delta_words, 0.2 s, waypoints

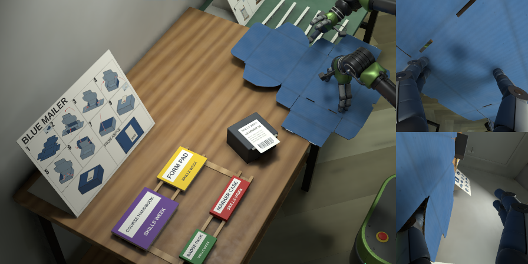R 395 1362 1607, -72 0 -70, 22 -95 -22, 119, tips 0 -69 145, 12 67 147, -12 67 147. L 469 1425 1381, -1 100 7, -27 -7 96, 119, tips 0 69 145, 12 -68 146, -12 -67 147. Base. Camera 1444, 0 76 65, 100 0 0

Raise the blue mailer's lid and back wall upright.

R left 2 up 6 near 2 tipnear 2 ccw 1 tipleft 1 close 1t500500500i500501499m500501499 L left 2 down 8 tipnear 3 tipright 6 close 2t500499501i500503501m500500500 B500500500
